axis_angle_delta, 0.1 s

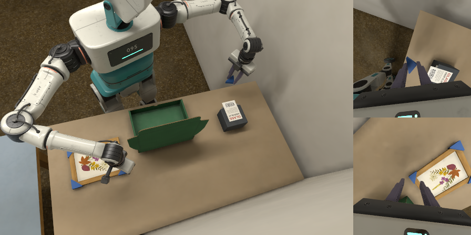R 479 -273 948, 0 0 -100, -88 -47 0, 54. L 404 439 998, 0 0 -100, 99 14 0, 32. Base. Camera 715 -265 1959, -27 31 -91, 57 81 10

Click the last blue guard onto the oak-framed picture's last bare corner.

right position: 0.0 0.0 0.0
left position: 0.0 0.0 0.0; gripper: 2.0
base: -0.3 0.0 -0.7
